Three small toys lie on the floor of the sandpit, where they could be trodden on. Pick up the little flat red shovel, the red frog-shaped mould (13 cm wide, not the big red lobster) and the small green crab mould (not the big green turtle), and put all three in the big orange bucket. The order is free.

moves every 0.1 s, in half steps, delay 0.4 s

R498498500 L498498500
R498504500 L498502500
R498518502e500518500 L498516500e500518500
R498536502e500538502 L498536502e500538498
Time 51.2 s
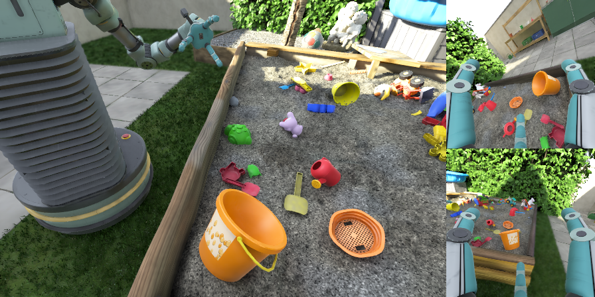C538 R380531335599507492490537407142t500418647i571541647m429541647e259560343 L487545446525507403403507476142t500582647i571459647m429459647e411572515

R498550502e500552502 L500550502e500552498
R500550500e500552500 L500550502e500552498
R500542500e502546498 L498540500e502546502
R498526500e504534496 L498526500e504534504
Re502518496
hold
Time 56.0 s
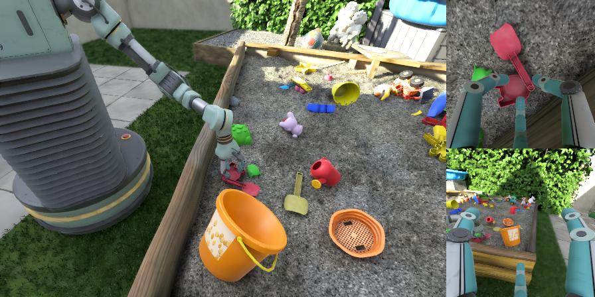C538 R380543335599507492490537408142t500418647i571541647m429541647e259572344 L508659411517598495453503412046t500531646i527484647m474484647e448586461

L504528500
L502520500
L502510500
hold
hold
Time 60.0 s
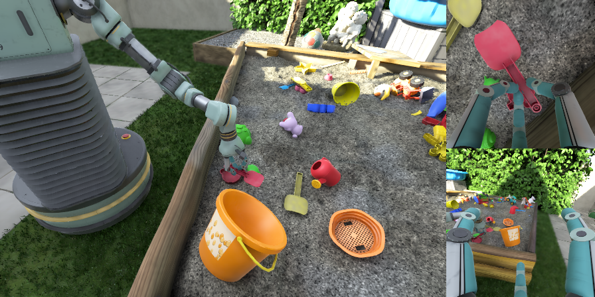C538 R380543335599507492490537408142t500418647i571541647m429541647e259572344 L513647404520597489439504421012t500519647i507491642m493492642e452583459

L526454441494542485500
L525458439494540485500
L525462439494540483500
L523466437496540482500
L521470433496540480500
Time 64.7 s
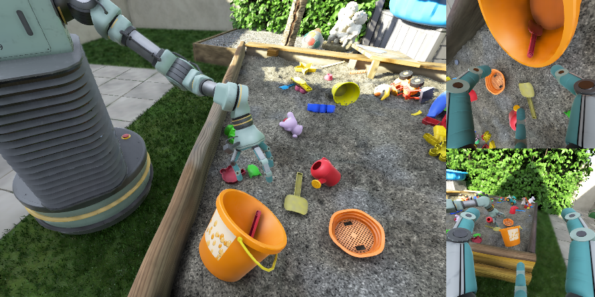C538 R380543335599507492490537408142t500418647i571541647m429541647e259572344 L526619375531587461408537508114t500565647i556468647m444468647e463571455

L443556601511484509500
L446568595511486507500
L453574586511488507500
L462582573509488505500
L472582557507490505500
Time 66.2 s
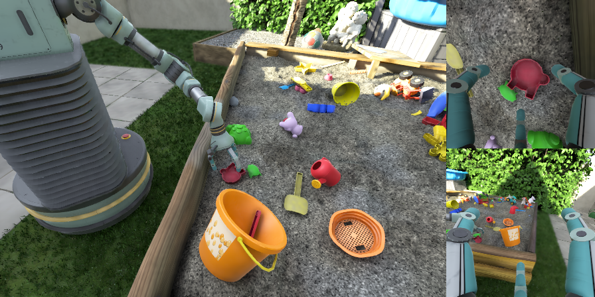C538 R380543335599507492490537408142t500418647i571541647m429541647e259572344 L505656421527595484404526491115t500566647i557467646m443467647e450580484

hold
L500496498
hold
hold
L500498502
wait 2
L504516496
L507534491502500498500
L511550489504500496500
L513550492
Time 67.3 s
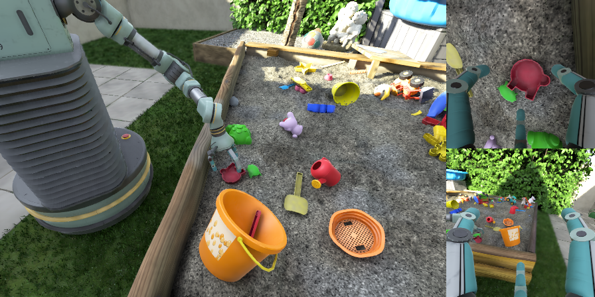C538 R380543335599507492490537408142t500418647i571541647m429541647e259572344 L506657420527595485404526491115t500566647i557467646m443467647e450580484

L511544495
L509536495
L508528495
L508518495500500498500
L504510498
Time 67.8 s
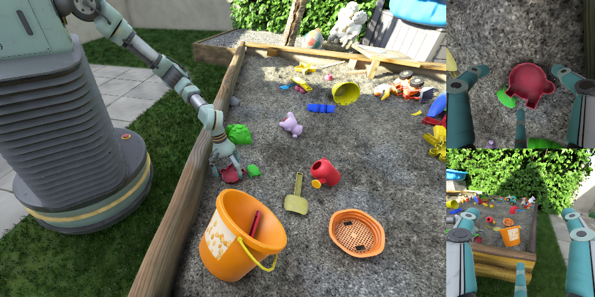C538 R380543335599507492490537408142t500418647i571541647m429541647e259572344 L508664419529595486404528491115t500566647i557467646m443467647e448583477

hold
hold
Lt500495500i496503500m503502500
Lt500487500i489506500m510506500
Li489506500
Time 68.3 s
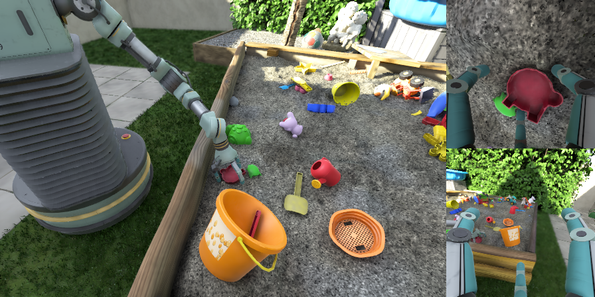C538 R380543335599507492490537408142t500418647i571541647m429541647e259572344 L510671418529595486405528491115t500566647i557467646m443467647e448585471

Li489506500m510506500
Lt500496500i489506500m505503500
Lt500505500i497502500
Lt500498500i492505499m511507499
Lt500491500i486508498m518512498
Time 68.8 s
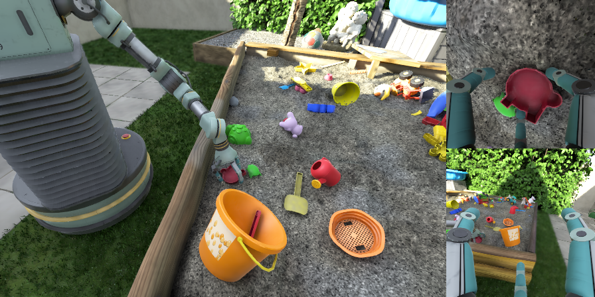C538 R380543335599507492490537408142t500418647i571541647m429541647e259572344 L509671418529595486405529491094t500555647i546473646m451472647e448585471

Lt500488500i484509497m520512498
L498488498t500482498i482511495m524516495
L498478498t500480497i487508496m523518495
L500464500t500480497i490506497
L504452502t500481497m520519494
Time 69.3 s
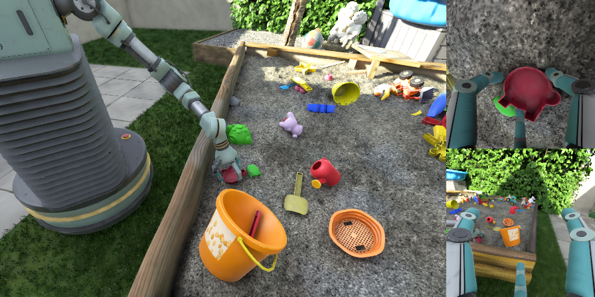C538 R380543335599507492490537408142t500418647i571541647m429541647e259572344 L510671418530595486405529491077t500554647i531482645m458473646e448585471

L508440499i487507496m519517495
L510438499i485509495m519515495
L506454499t500483498i484511494m519512496
L502476500
hold
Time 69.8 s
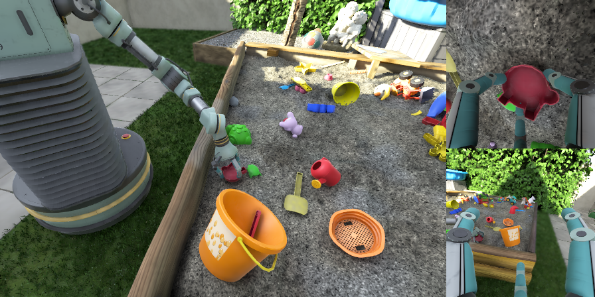C538 R380543335599507492490537408142t500418647i571541647m429541647e259572344 L510664418530595486405529491073t500551646i531481646m461478646e449583475

hold
L501478492498500500500i485512494m519511496
L504456479494498501500
L508434461490494501500
L512424446488492501500
L520418429484490504500
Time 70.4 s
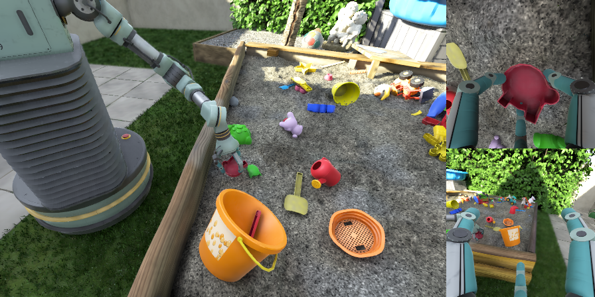C538 R380543335599507492490537408142t500418647i571541647m429541647e259572344 L511658418529595486405529491072t500551646i531481646m461478646e451581477

L527418418480488504500
L530420408476488505500i485513494m519510496
L529426404477486507500
L529430398475486507500
L526436394475486507500
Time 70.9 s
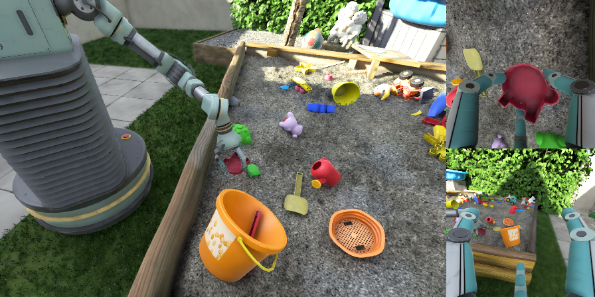C538 R380543335599507492490537408142t500418647i571541647m429541647e259572344 L514644406529594480405526484072t500551646i532482646m461478646e455578472

L526442392475486507500
L526448388475486509500
L523456387475486509500
L517466383475488509500
L509486382477488509500
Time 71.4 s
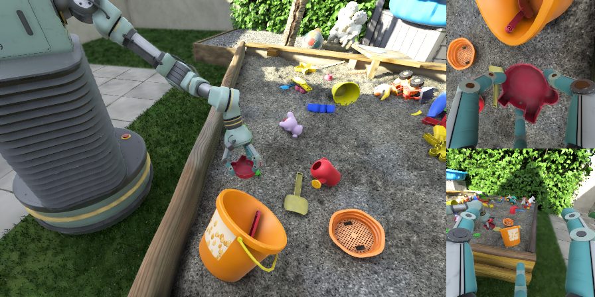C538 R380543335599507492490537408142t500418647i571541647m429541647e259572344 L521628384527590465406517470072t500551646i532482646m462477646e459576455

L499506387479488508500
L485532405483490506500
L476550428485492506500
L471560453487494506500t501483498m517510496
L472556469490496503500
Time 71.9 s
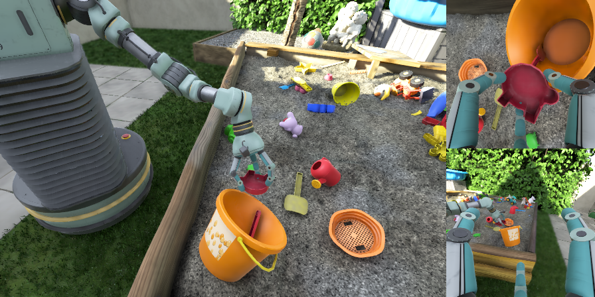C538 R380543335599507492490537408142t500418647i571541647m429541647e259572344 L525621360525584453409504459072t500551646i532482646m462477646e460571437

L475544479494496503500
L482532484t501487499i488510496m512507498
L489518489t500496500i496503499m504503500
Lt500501500i501500500m499500500
Lt500502500i502499500m498499500
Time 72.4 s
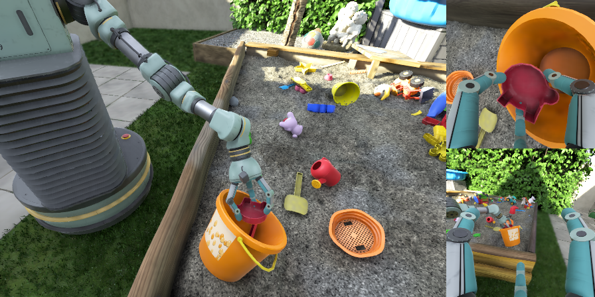C538 R380543335599507492490537408142t500418647i571541647m429541647e259572344 L521632344524580444411494454072t500551646i532482646m462477646e455568421

Lt500503500i504498500m498498500
Lt500503500i505497500m497498500
Lt500511500i517490501m488494500
Lt500515500i521487501m484492500
Lt500510500i517489500
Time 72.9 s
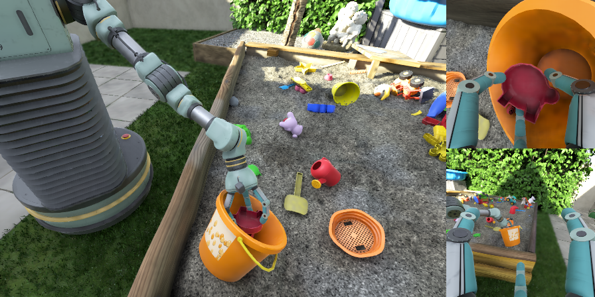C538 R380543335599507492490537408142t500418647i571541647m429541647e259572344 L519637341524579444412493453076t500553647i533482646m460476647e454566417

Lt500502500
Lm498499500
hold
hold
hold
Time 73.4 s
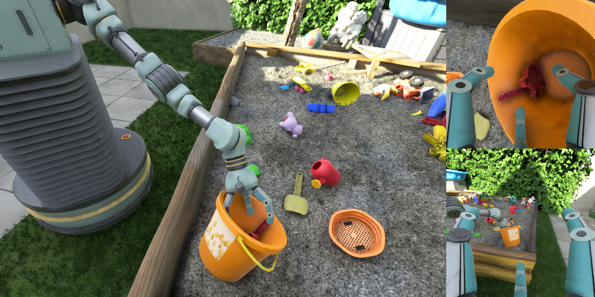C538 R380543335599507492490537408142t500418647i571541647m429541647e259572344 L519637341524579444412493453111t500567647i553470647m446468647e454566417

hold
hold
hold
L496496502
L496496502498500500500
L496496504
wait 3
L506476513t500494500i496502500m503502500
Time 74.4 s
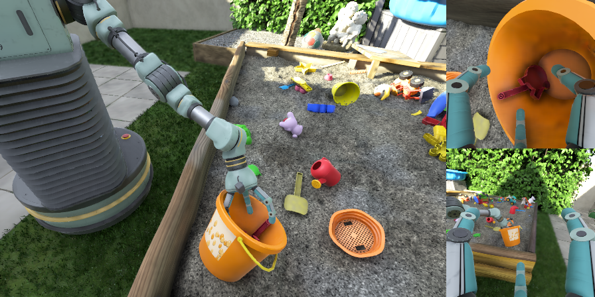C538 R380543335599507492490537408142t500418647i571541647m429541647e259572344 L519637341524579444412493453114t500565647i556468647m444467647e454566417

L513456529m504502500
L521432548504496498500m504502500
L525422564506490497500t500499500i497502500m503502500
L525416580510484497500t500494500i490506500m509506500
L523420596510480497500t500502500i498502500m502501500
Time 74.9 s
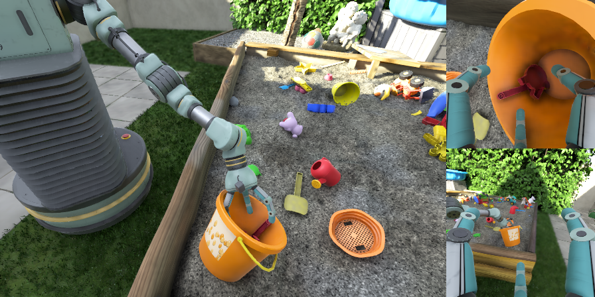C538 R380543335599507492490537408142t500418647i571541647m429541647e259572344 L519635342524579443412493453110t500563647i554468647m445468647e455569421

L513438611512478497500t500494500i492505500m509505500
L502462623511476495500t500502500i505497500m496498500
L490492626513474494500
L482516627513474492500
L480534623515472492500
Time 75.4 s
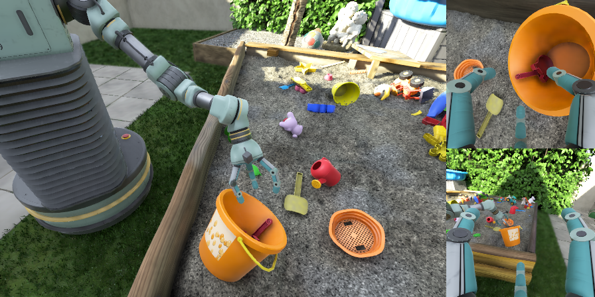C538 R380543335599507492490537408142t500418647i571541647m429541647e259572344 L524621356530581450416497446095t500557647i547473647m452473647e457573436

L477546621515472492500t500501500e466532588
L479556617513470490500e463530579
L481564613513470490500
L486570608513472490500
L490574606513472490500
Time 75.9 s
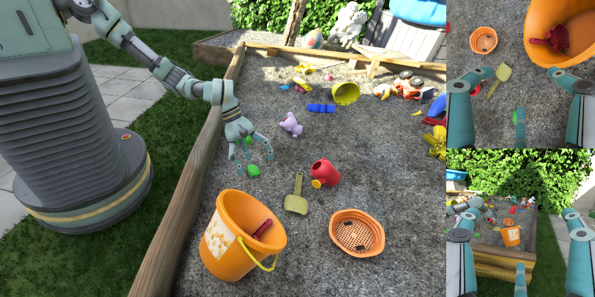C538 R380543335599507492490537408142t500418647i571541647m429541647e259572344 L523619385542584465429507430102t500559647i551470647m449471647e454581459

L497580603511474489500
L503584598511474489500
L510584585509478489500e472514517
L514580573509480491500e484510504
L518572556507484491500
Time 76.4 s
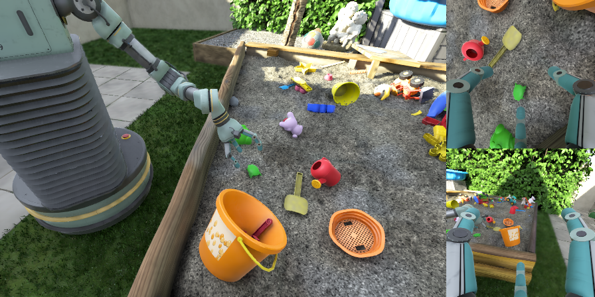C538 R380543335599507492490537408142t500418647i571541647m429541647e259572344 L520636413555583486449520417103t500560647i552470647m449471647e442588476

L521562542505488493500
L523548526504492496500
L522534514502494498500
L513520507
hold
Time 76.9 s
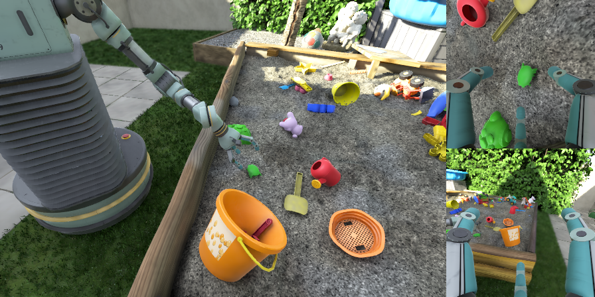C538 R380543335599507492490537408142t500418647i571541647m429541647e259572344 L523654430562579501464529411103t500560647i552470647m449471647e438591477

hold
L500496500
hold
L502498500500500498500
L514504502
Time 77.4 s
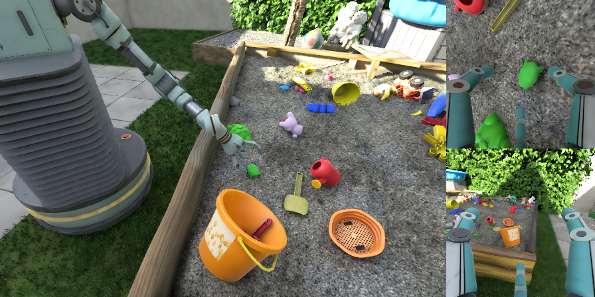C538 R380543335599507492490537408142t500418647i571541647m429541647e259572344 L526661433562578504468530410103t500560647i552470647m449471647e439591474

L527514503500500496500
L537522504498500496500
L536528502497500494500
L532528502
L526528501500500496500
L520526502
L514522500
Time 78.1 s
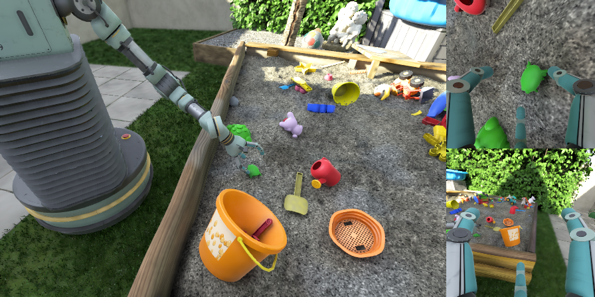C538 R380543335599507492490537408142t500418647i571541647m429541647e259572344 L530663434564577504468531410103t500560647i552470647m449471647e442590471

L510518501
L506512501t500495500i497502500m503502500
L504506500t500487500i490506500m510506500
L500504500i490506500m510506500
L498502500i490506500m510506500
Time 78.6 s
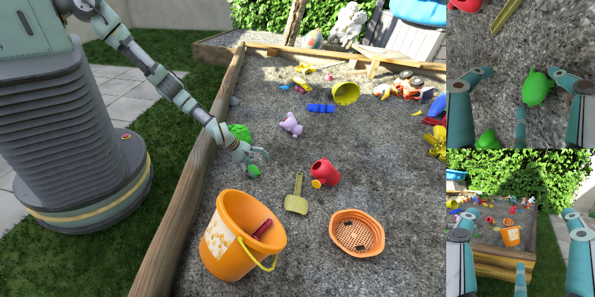C538 R380543335599507492490537408142t500418647i571541647m429541647e259572344 L536670434566575503469531410103t500560647i552470647m449471647e446588461

L496502500t500507500i490506500m499500500
Lt500505500i498501500m503503500
L494502501t500502499i498501499m504504499
Lt500496499i497502499m508506499
L494502501t500495499i495503499
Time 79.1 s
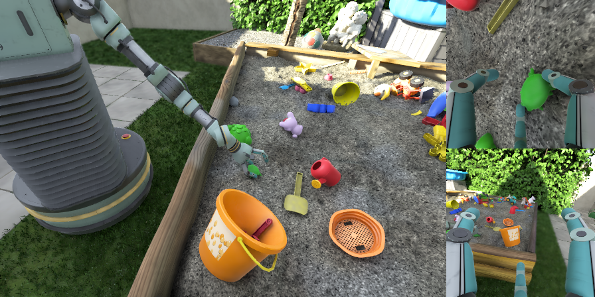C538 R380543335599507492490537408142t500418647i571541647m429541647e259572344 L537673434566575503469531410082t500549647i542476647m457474647e448587457

Lt500495500m507506500
Lt500495500
Lm505507499
L496500502500502500500
hold
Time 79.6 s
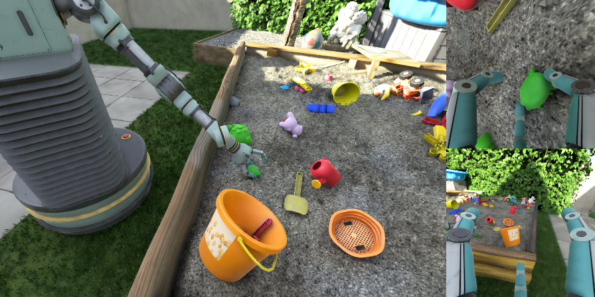C538 R380543335599507492490537408142t500418647i571541647m429541647e259572344 L537673434566575503469531410077t500552646i536480646m461475646e447587456

hold
hold
L500496500m504508499
L502490500
L504484500
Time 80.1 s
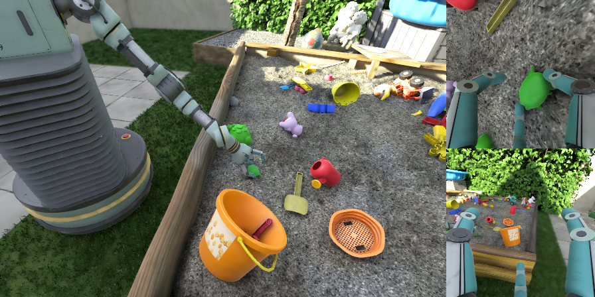C538 R380543335599507492490537408142t500418647i571541647m429541647e259572344 L537673434566575502469530410075t500551646i533481646m461475647e447587457

L502476500
L500466500
L500456500
L500446502e497498547
L500440502e501496546
L500454502
hold
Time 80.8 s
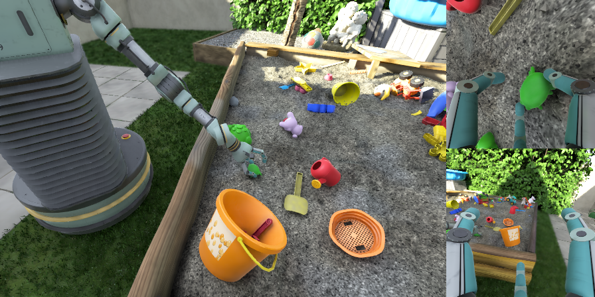C538 R380543335599507492490537408142t500418647i571541647m429541647e259572344 L537670433566575502469530410075t500552646i533481646m461475647e447588460

hold
hold
hold
hold
L500496498
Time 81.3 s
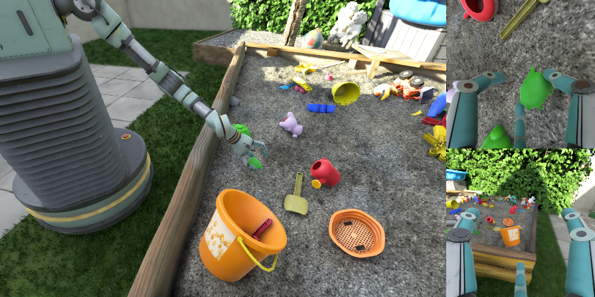C538 R380543335599507492490537408142t500418647i571541647m429541647e259572344 L537661434566575502469530410075t500552646i533481646m461476647e446587469

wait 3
L497480488
L493460475496502502500
L489438455494504505500
L489426439492506505500
L489418423491508507500
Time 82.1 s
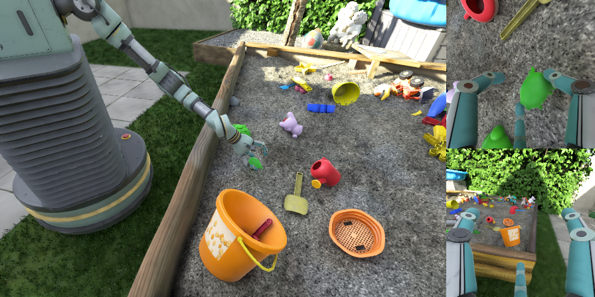C538 R380543335599507492490537408142t500418647i571541647m429541647e259572344 L537660433566575502469530410075t500552646i533481646m461476647e446587469

L492416408489508507500e517490474
L495416402489510507500
L495420398489510509500
L494426394487512510500
L494430390485512510500
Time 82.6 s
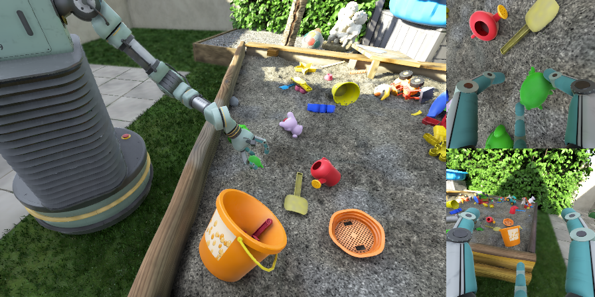C538 R380543335599507492490537408142t500418647i571541647m429541647e259572344 L535645419562578495463524410075t500552646i533481646m461476647e447587468

L495434388485512510500
L493440386485512510500e524472423
L489446383487512510500
L487454383487512510500
L480464379485512510500
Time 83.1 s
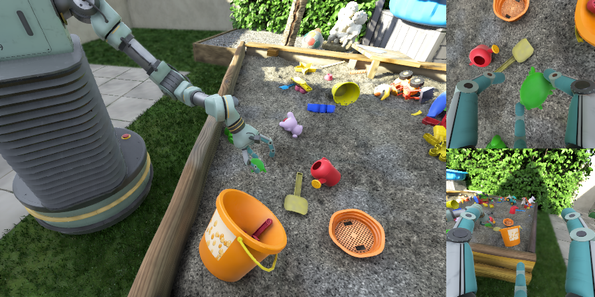C538 R380543335599507492490537408142t500418647i571541647m429541647e259572344 L534629394556581482454512412075t500552646i533481646m461476647e452583455

L476476380485512510500
L468496381487510510500
L463514387489510509500
L461536404491508507500
L465550423491508505500
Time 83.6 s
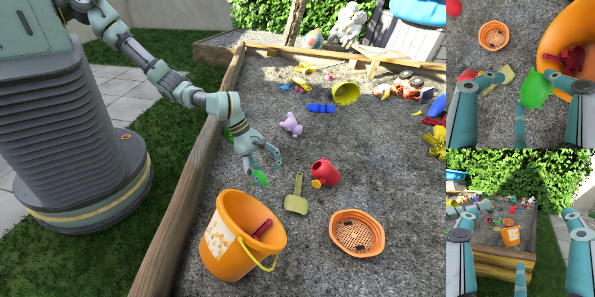C538 R380543335599507492490537408142t500418647i571541647m429541647e259572344 L531621367547582468446498416075t500552646i533481646m461476647e454577436

L474558447492506505500
L484556462492504503500
L493548477
L496538486498502500500t500496500m503506499
L499520494t500499500m501502500
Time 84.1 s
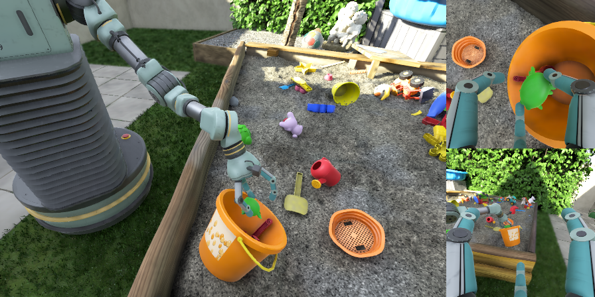C538 R380543335599507492490537408142t500418647i571541647m429541647e259572344 L523629346540582460441489420075t500552646i533481646m461476647e451572420

L498506498t500501500i501500500m499500500
Lt500502500i502499500m498499500
Lt500503500i504498500m497498500
Lt500504500i504497500m496498500
Lt500508500i515491501m491496500
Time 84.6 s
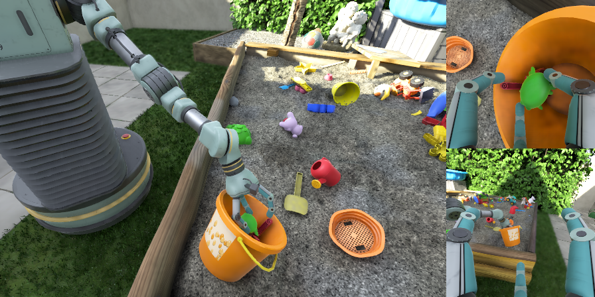C538 R380543335599507492490537408142t500418647i571541647m429541647e259572344 L523637342539582458440487421076t500553646i534481646m460475647e451566413

Lt500504500
Lt500501500
Lt500498500
Li502499500m499500500
hold
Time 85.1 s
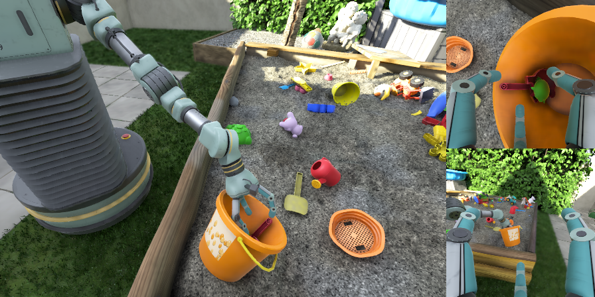C538 R380543335599507492490537408142t500418647i571541647m429541647e259572344 L523637342539582458440487421096t500560647i546474647m452471647e451566413

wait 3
L498496502
L499486506
L499468510
L498448518
L497428525
L489414529502500502500e506528550
L477402531509498505500e506516538
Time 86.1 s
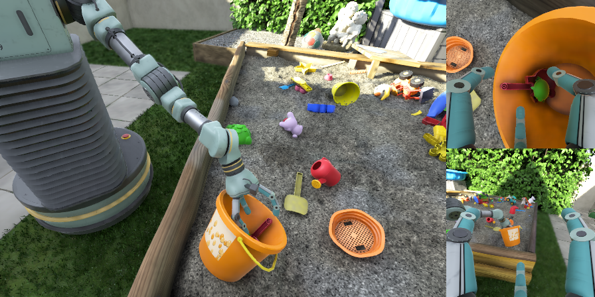C538 R380543335599507492490537408142t500418647i571541647m429541647e259572344 L523636342539582458440487421100t500558647i550471647m450471647e451568415

L465398532513498509500
L455398529515498510500
L453408529517498510500
L455418525515498510500
L458430521513498509500
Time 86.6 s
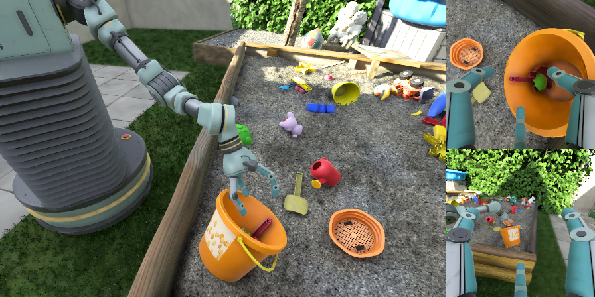C538 R380543335599507492490537408142t500418647i571541647m429541647e259572344 L519618348537584461441489420100t500558647i550471647m450471647e452574425

L462440516511498507500
L467452514509498505500
L475460511507500505500
L483472510
hold
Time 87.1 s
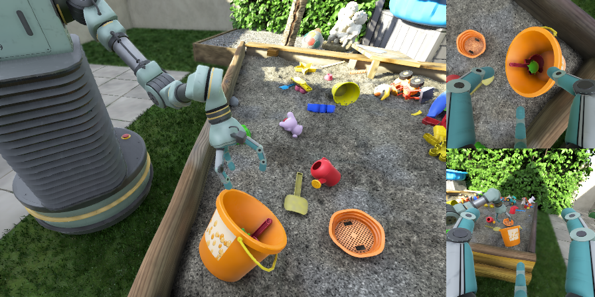C538 R380543335599507492490537408142t500418647i571541647m429541647e259572344 L510601354532590471443494418100t500558647i550471647m450471647e450574422

hold
hold
hold
hold
hold
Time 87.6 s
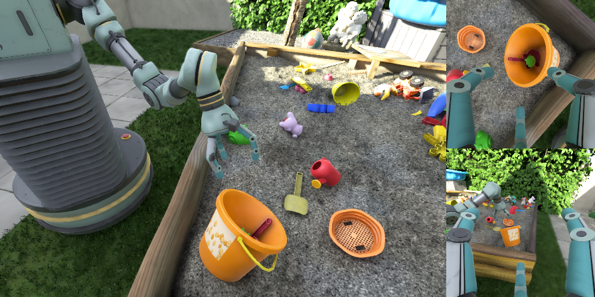C538 R380543335599507492490537408142t500418647i571541647m429541647e259572344 L506595356530592473443495418100t500558647i550471647m450471647e448574419

hold
hold
hold
hold
hold
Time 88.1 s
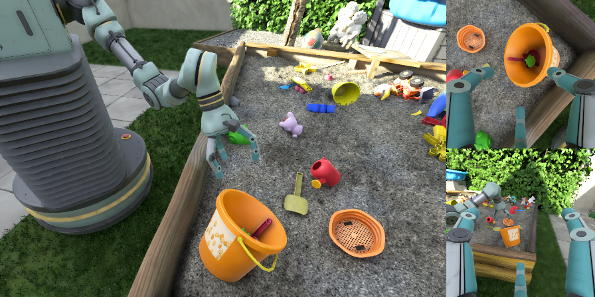C538 R380543335599507492490537408142t500418647i571541647m429541647e259572344 L506595356530592474443495418100t500558647i550471647m450471647e448574419

hold
hold
hold
hold
hold
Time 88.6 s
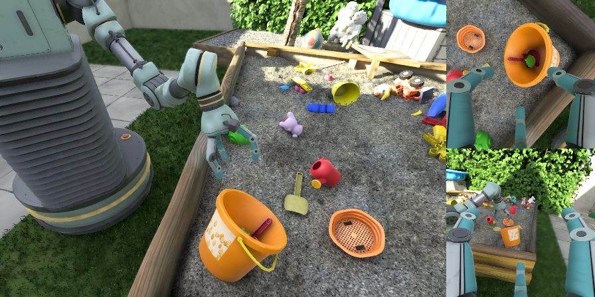C538 R380543335599507492490537408142t500418647i571541647m429541647e259572344 L506595356530592474443495418100t500558647i550471647m450471647e448574419

done
